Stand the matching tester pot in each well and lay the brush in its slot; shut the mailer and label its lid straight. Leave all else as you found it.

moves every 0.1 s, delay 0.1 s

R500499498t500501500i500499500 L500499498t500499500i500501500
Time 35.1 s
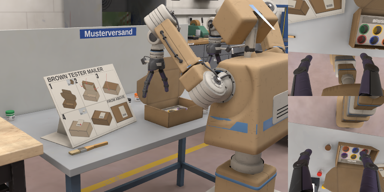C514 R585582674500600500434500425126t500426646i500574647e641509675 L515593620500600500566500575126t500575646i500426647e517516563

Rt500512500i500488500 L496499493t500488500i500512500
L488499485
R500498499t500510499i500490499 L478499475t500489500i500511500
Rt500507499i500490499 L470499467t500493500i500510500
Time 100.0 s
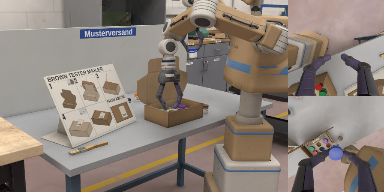C514 R563556693512599501597489520033t500474645i500524646e580476745 L529601594506599484408500462025t500521646i500479646e555508568

R505524454495499498500e471512471
R497533460e470515468
R491539467498499501500
R486542473499499503500
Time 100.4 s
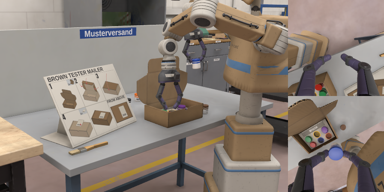C514 R563568675514599497597487521033t500474645i500524646e568481732 L529601594506599484408500462025t500521646i500479646e555507568

R483544477500499504500
R481544480501500505500
R479544482501500506500
R477545485501500507500
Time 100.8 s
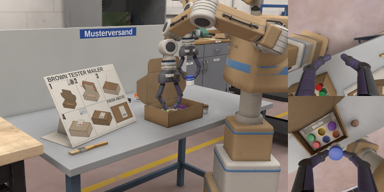C514 R555587665509600499597492522033t500474645i500524646e558491717 L529601594506599484408500462025t500521646i500479646e555507568

R478542489501501508500
R486538493e491524481
R494534496
R498530499499500502500
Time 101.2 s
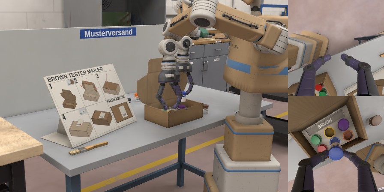C514 R547605661501600501598498521033t500474645i500524646e553502706 L529602594506599484408500462025t500521646i500479646e555507568

R500525500
R501514500
hold
hold
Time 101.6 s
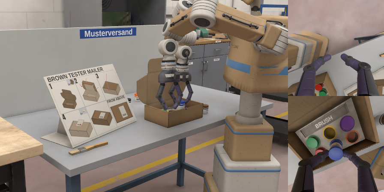C514 R546614660500600500598500522033t500474645i500524646e550510703 L529601594506599484408500462025t500521646i500479646e555507568

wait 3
R501499501
R501499502
R501499502
hold
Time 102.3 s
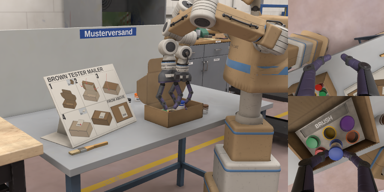C514 R546614661500600500598500522033t500474645i500524646e550510704 L529601594506599484408500462025t500521646i500479646e555507568

hold
R501507501
R501515501
R501517501
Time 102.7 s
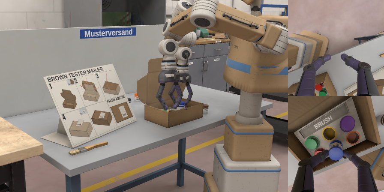C514 R546617661500600500598500522033t500474645i500524646e550511704 L529601594506599484408500462025t500521646i500479646e555507568

R501516501
R501516501
R501515501t500512497i500483495
R501508500t500504499i500494499
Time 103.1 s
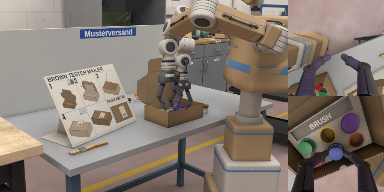C514 R546625661500600500598500522033t500474645i500524646e549517702 L529601594506599484408500462025t500521646i500479646e555507568

Rt500499500i500501500
Rt500497500i500503500
Rt500497500
hold
Ri500502500
hold
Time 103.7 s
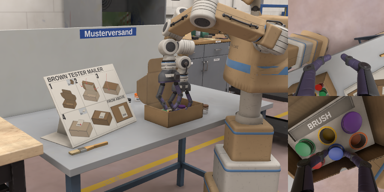C514 R546626661500600500598500522041t500470646i500528646e548519702 L529601594506599484408500462025t500521646i500479646e555507568

Ri500502500
Rt500499500
R501497501
R501485501
R502471501t500496500i500504500
R503458502e507468508
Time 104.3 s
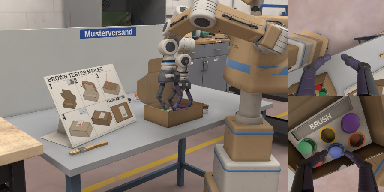C514 R546622661500600500598500521043t500470646i500530646e549517702 L529601594507599484408500462025t500521646i500479646e555507568

R504449503499500500500i500504500e510462513
R508448508497499499500e511464524
R512448513496499499500e513466533
R514449515496500498500e516468534
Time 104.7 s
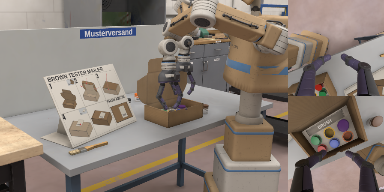C514 R549601663500600496597501522051t500466646i500534646e553501710 L529602594507599484408500462025t500521646i500479646e555507568

R515448515497500498500
R515450515499500498500
R516450516500500497500
R515451518502501496500
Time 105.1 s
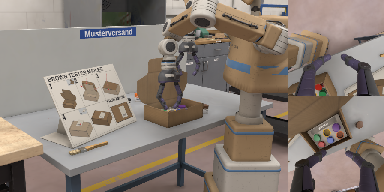C514 R555579670501600492598500522051t500466646i500534646e561487724 L529601594507599484408500462025t500521646i500479646e555508568

R513452520504502497500
R506456527506502498500e528478513
R498463535508502498500e527480509
R489474542509503500500
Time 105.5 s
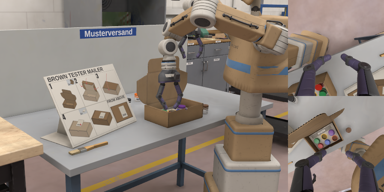C514 R558560681504600498598497519051t500466646i500534646e572478734 L529601594507599484408500462025t500521646i500479646e555508568

R481486545509503502500
R476493547509502503500
R474496547508501505500
R475499546507501506500
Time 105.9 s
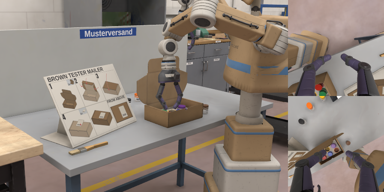C514 R548554701501600509599498516051t500466646i500534646e580474739 L529601594507599484408500462025t500521646i500479646e555508568

R475502546506502506500
R473508544505502506500e498506511
R472516541504502506500e494510512
R471525535502502506500e488516514
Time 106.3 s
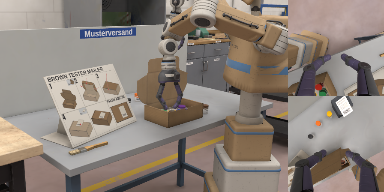C514 R536557720493599516599505513051t500466646i500534646e581475745 L529601594506599484408500462025t500521646i500479646e555508568

R471532531500502505500
R471537527
R471540524500501503500
R471540521500502502500e474535508
